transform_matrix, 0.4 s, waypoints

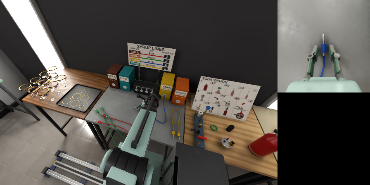R 160 -525 21, 55 -2 -83, -4 -100 0, 33. Base. Head -73 45. Camera -21 92 857, 21 -68 -71, -96 -29 0
matrix: 0.834 -0.040 0.550 0.160 -0.033 -0.999 -0.023 -0.525 0.551 0.001 -0.835 0.021; gripper: 0.033
base: 0.000 0.000 0.000
head: -1.277 0.784

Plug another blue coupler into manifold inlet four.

matrix: 0.835 -0.040 0.549 0.160 -0.033 -0.999 -0.023 -0.525 0.550 0.001 -0.835 0.021; gripper: 0.000
head: -1.275 0.783
